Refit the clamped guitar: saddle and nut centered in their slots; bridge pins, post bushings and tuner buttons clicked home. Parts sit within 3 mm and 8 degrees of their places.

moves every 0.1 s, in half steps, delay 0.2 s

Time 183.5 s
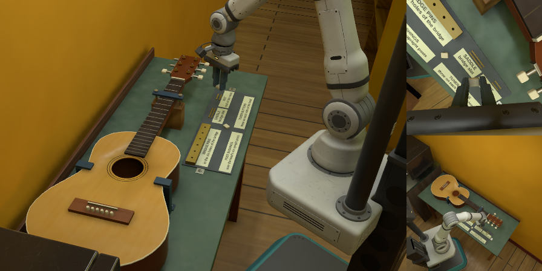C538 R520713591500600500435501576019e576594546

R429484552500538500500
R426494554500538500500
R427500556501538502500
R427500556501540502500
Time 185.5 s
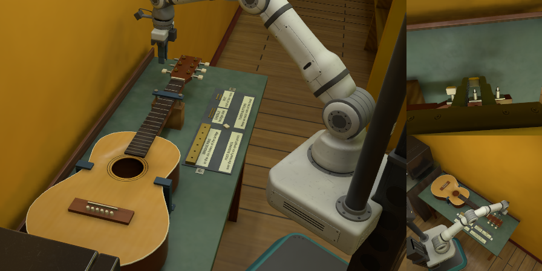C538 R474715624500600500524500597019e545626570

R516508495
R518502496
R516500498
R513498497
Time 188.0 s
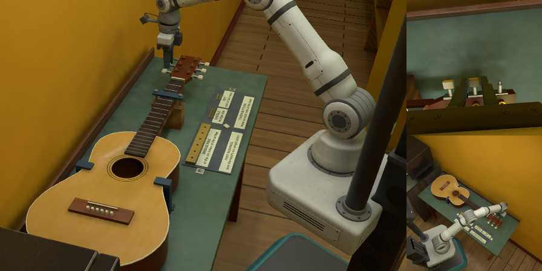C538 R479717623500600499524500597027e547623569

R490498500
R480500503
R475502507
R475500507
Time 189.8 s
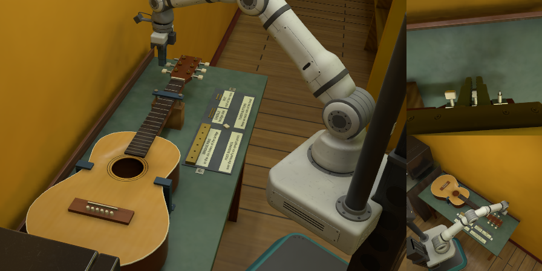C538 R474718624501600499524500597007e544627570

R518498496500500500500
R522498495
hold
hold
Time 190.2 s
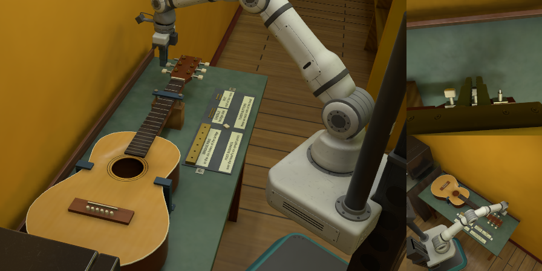C538 R475717624499600500524500597007e546625570

R516498495
R510498497
R504498499
R500496500
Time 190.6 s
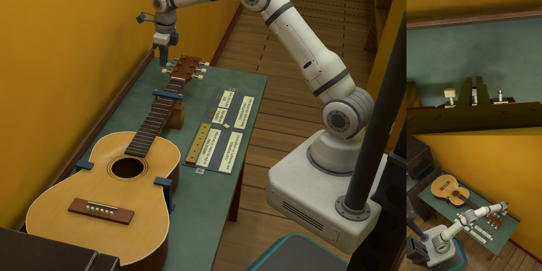C538 R475717624498600500524500597007e545625570

R504482499
R512466496499502498522
R526454484499512498500
R540450473500522500500
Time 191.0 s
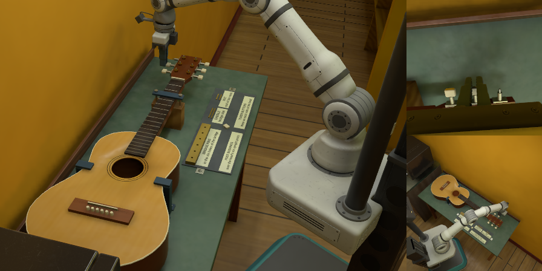C538 R475716624500600500524500597007e545625570

R539468466500532500500
R538488464500536500500
R537498463499540498500
R536498461500540500500
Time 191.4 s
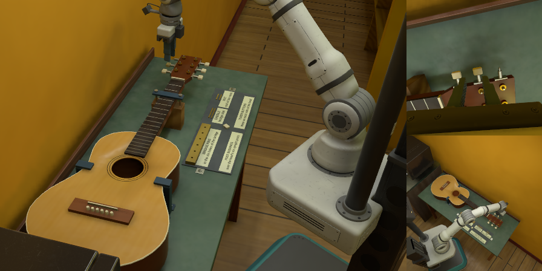C538 R482708619500600499540501592029e552615564

R534500463500540500500
R534500463500538500500
R534500463499538498500
R536498461499540498500
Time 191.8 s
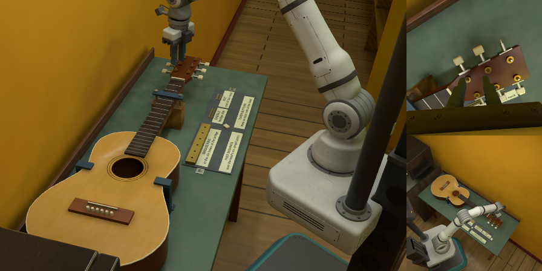C538 R489708611500600500564500577029e558608559

R537498463500540500500
R537498463500540500500
R535500464500540500500
R535500464500540500500
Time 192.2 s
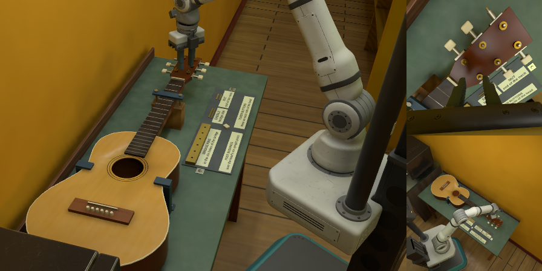C538 R497708603500600500583500556029e563602554

R535502464500538500500
R534504463500538500500
R533508464499538498500
R533512464499540498500
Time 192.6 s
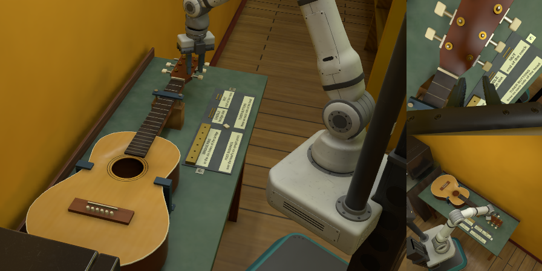C538 R504708596500600500595500531029e569598549

R532514467500540500500
R532518467500540500500
R531522468500538500500
R529526469500538500500
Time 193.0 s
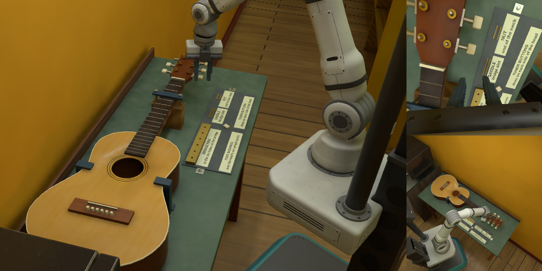C538 R511711589500600500600500503029e572595545

R529528469500540500500
R530528471498540501500
R529530469498540501500
R528530470500540500500
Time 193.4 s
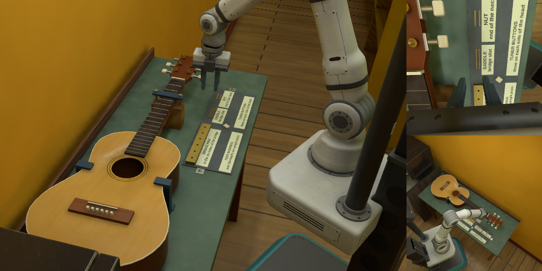C538 R517716582500600500597500475029e574594543

R528530470500538500500
R528530470500538500500
R530530471500540500500
R529530469499540498500
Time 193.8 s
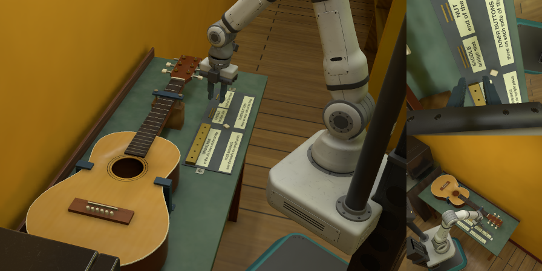C538 R523722576500600500586500449029e575593542

R529532469499538498500
R526538472500536500500
R519548479500526500500
R511554488500516500500
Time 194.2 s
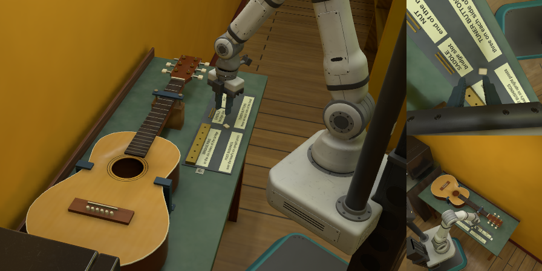C538 R528729570501600500569499427029e574594542

R505548496
R502532499
R500516500
hold
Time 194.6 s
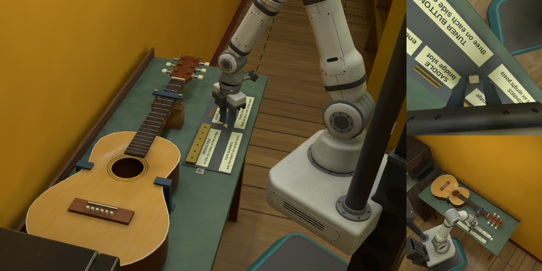C538 R531739568501600500561499421029e568597545

hold
hold
R500498500500500500471
hold
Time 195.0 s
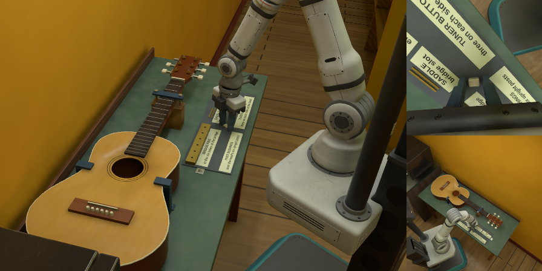C538 R531740568501600500561499421029e567598546

R500500500
hold
hold
hold
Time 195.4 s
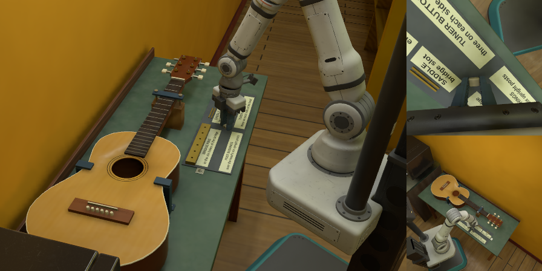C538 R531740568501600500561499421019e567598546

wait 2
R501482502
R498462504500496500500
R488448517500484500500
R477448529500470500500
R470452536500460500500
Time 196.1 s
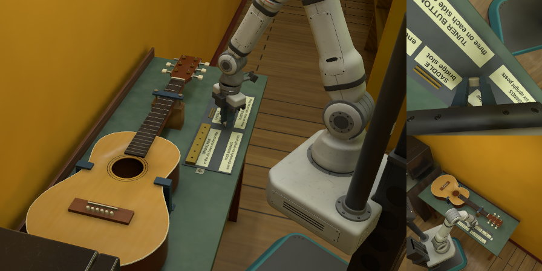C538 R530735569500600500563500422019e571595543

R470454536500458500500
R471454538500460500500
R471456538500460500500
R470456536500458500500
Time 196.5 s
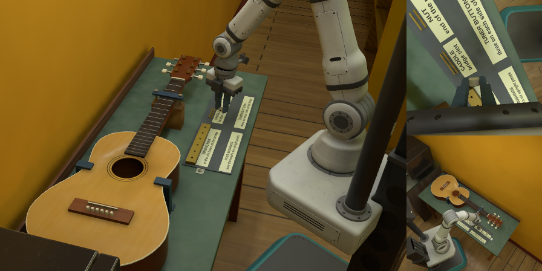C538 R524725576500600500581500442019e574594543

R470456536500458500500
R470456539500460500500
R470460539500460500500
R468464541500460500500
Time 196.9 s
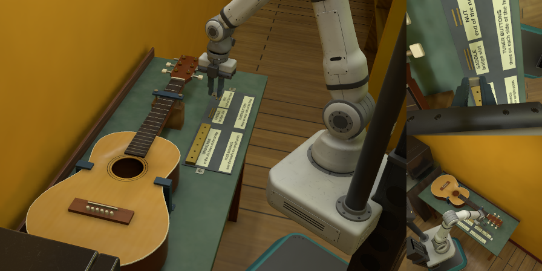C538 R518716584500600499595499468019e575594544

R467470542500460500500
R465476543500460500500
R465484546500458500500
R462490548501458502500
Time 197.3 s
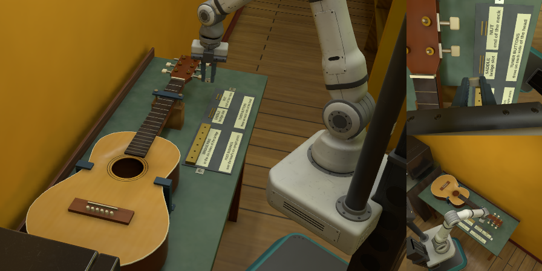C538 R512709592500600499600500496019e572596547

R461496551501460502500
R460498550500460500500
R459500551500460500500
R459500551500460500500
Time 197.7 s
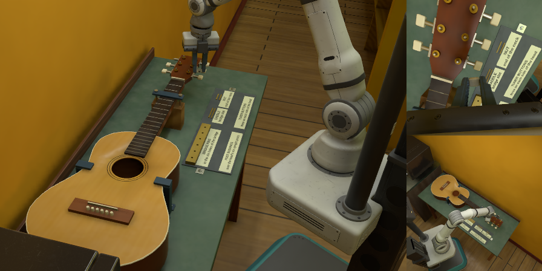C538 R504707602500600499597500525019e566601554

R460500552501460502500
R460500552501458502500
R460500552500458500500
R460500550500460500500
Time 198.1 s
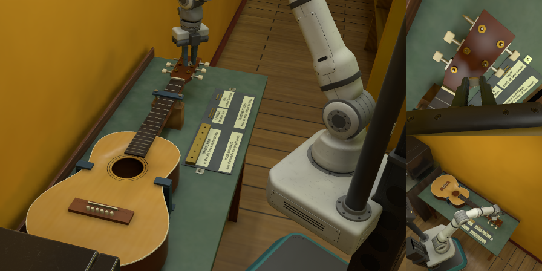C538 R495707613500600499586500552019e560608561

R459500551501460502500
R459500551501460502500
R461500551500458500500
R461502551500460500500
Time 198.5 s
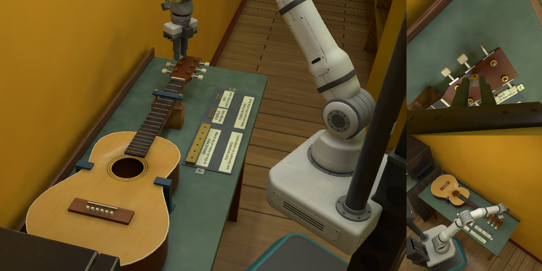C538 R487707623500600499567501574019e553616568

R463504547501460502500
R470516536501460502500
R480526526502462499500
R488530514502470499500
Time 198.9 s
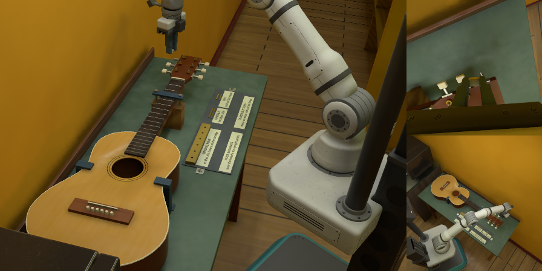C538 R479708633500600499543501590019e547627574

R494526505500478500500
R500514500
hold
R502500499501500502500
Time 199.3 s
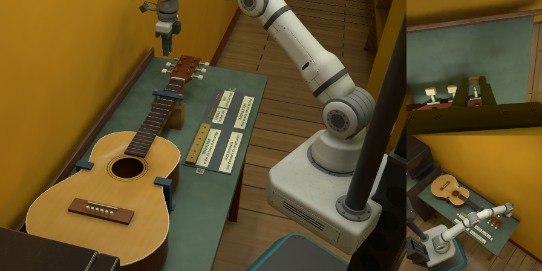C538 R477714636500600499524501597019e545631576

hold
R500500500500500500500
hold
R500500500
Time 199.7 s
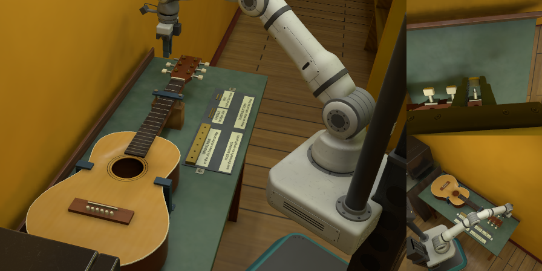C538 R477714635500600500524500597019e545631576

R502500499
R506508498
R512518496
R516516495
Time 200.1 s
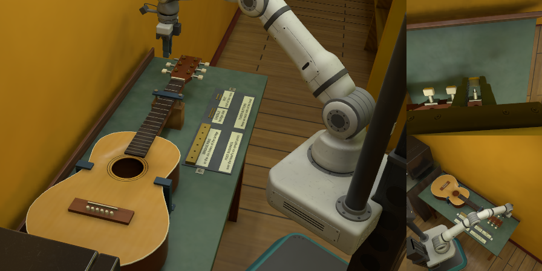C538 R477715636500600499524501597019e545631576

R516508495
R518502496
R516500498
R513500497
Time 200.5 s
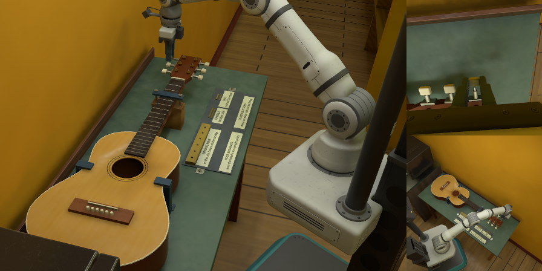C538 R480717635500600500524501597019e547628576

hold
hold
hold
R509500498
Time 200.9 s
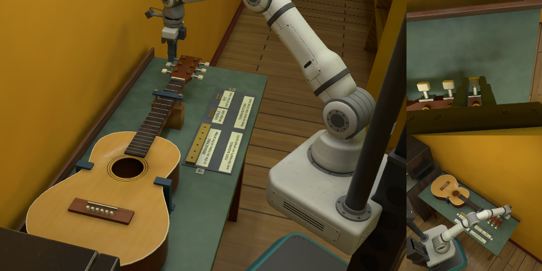C538 R482717634500600500524501597019e548627575

R513500497
R518500496
R520500497
hold
hold
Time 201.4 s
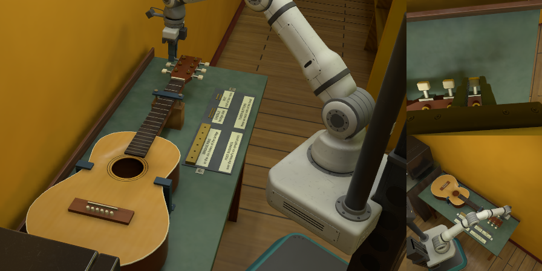C538 R482717634498600500524500597019e549626575

R516500498
R509500498
R504500499
R500500500
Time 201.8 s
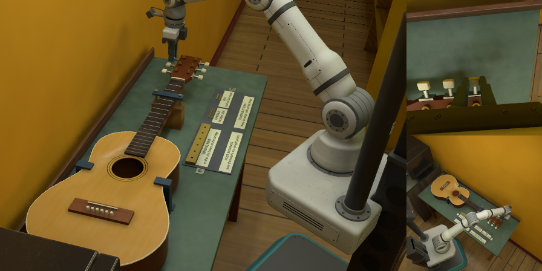C538 R482717634498600500524500597019e548626575

R498500501
hold
hold
R498500501500500500510
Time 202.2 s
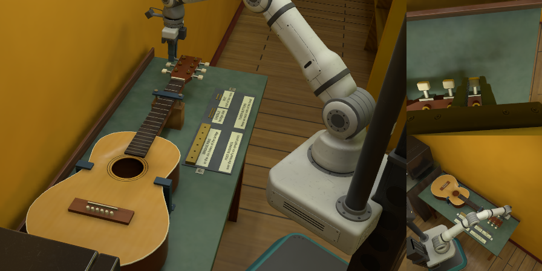C538 R482717634500600499524501597019e548627575

R498500501500500500508
hold
hold
R502496499
R502482499
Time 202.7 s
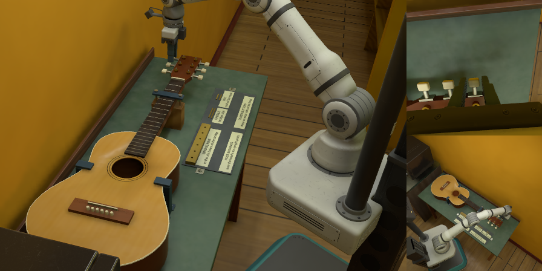C538 R482717634500600499524501597027e547628575

R502462499
R508432494
R516410485500500500540
R534406465500500500540
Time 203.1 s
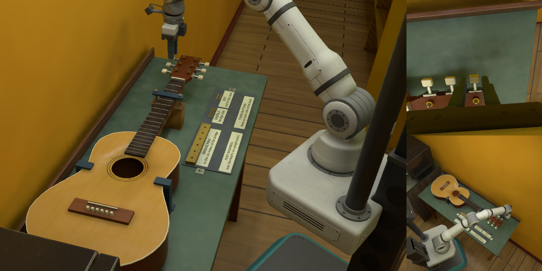C538 R482710634500600499524501597027e549625574

R551416449500500500540
R561422441500500500540
R558428444500500500540
R545444457499500498540
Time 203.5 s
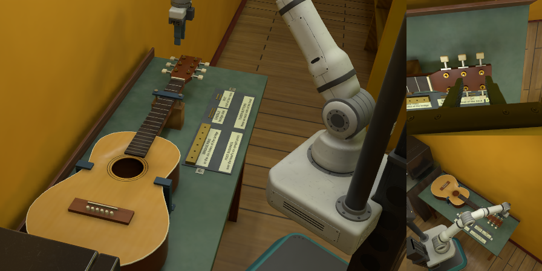C538 R491692625500600500524500597048e559610565

R530462471499500498540
R514482486499500498534
hold
hold
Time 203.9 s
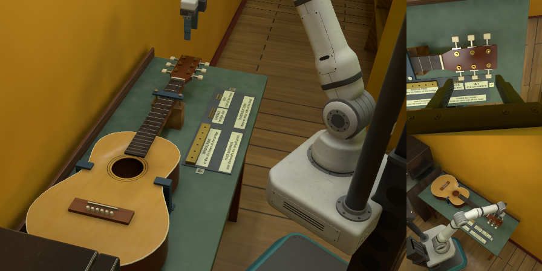C538 R498683619500600500524500597084e566603558

hold
hold
hold
hold
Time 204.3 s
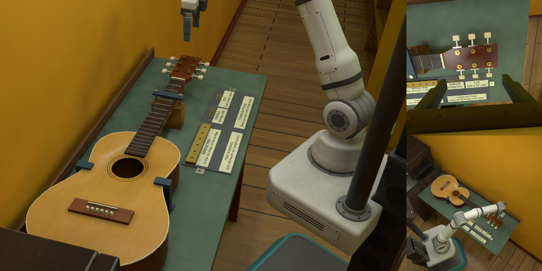C538 R498683619500600499524501597100e566603558

hold
hold
hold
hold
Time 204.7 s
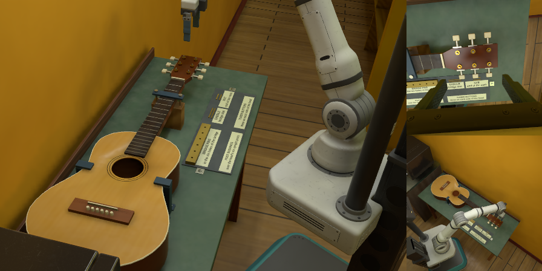C538 R498684619500600499524501597100e566603558

hold
hold
hold
hold
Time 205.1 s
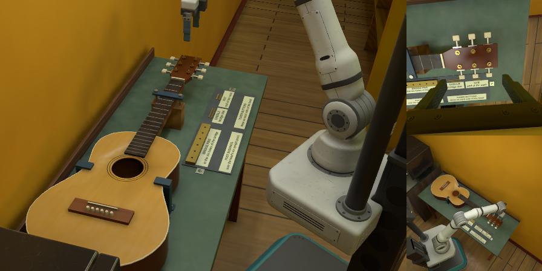C538 R498684619500600499524501597100e566603558

done
